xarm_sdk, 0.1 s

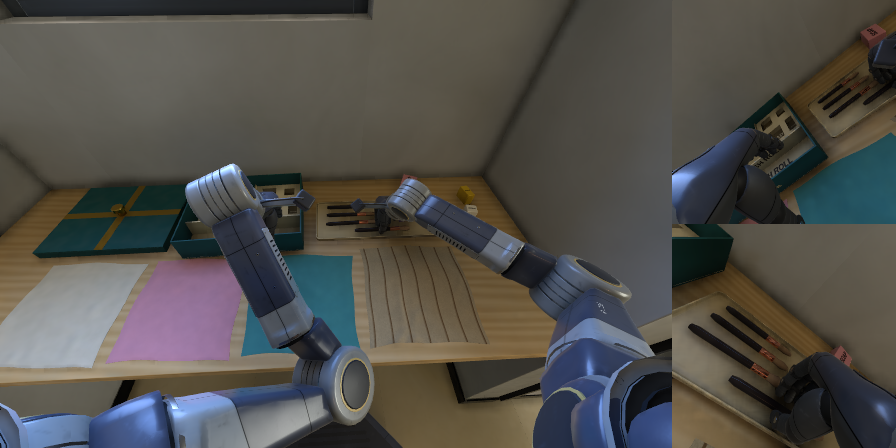R 599 -163 861, 0 0 -100, 100 -2 0, 17, tips 15 31 124, 21 62 125, 4 63 126, -12 64 122, -28 66 109. L 482 113 989, 0 0 -100, -100 0 0, 96, tips 15 12 123, 21 -106 124, 4 -106 125, -13 -107 122, -28 -104 102. Base. Camera 113 -5 1417, 67 -4 -74, -5 -100 0
right.set_servo_cartesian([599.4, -162.7, 860.9, 179.7, 0.3, 89.0])
right.set_gripper_position(150)
right.move_thumb(15.1, 30.6, 124.5)
right.move_index(20.9, 62.4, 125.1)
right.move_middle(4.1, 62.7, 125.5)
right.move_ring(-12.5, 63.6, 121.8)
right.move_little(-27.7, 65.6, 109.1)
left.set_servo_cartesian([481.7, 113.4, 988.8, 179.9, 0.1, -90.0])
left.set_gripper_position(850)
left.move_thumb(15.0, 12.0, 123.1)
left.move_index(21.1, -105.7, 124.2)
left.move_middle(4.0, -106.2, 125.3)
left.move_ring(-12.5, -106.9, 121.5)
left.move_little(-28.1, -104.4, 102.2)
base.move(0.0, 0.0, 0.0)

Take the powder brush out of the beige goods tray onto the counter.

right.set_servo_cartesian([599.4, -162.3, 857.1, 179.7, 0.2, 89.0])
right.move_thumb(15.0, 30.7, 124.5)
right.move_index(21.0, 62.3, 125.7)
right.move_middle(4.1, 62.6, 125.5)
right.move_ring(-12.5, 62.9, 121.8)
left.set_servo_cartesian([481.7, 113.2, 988.8, 179.8, 0.1, -90.0])
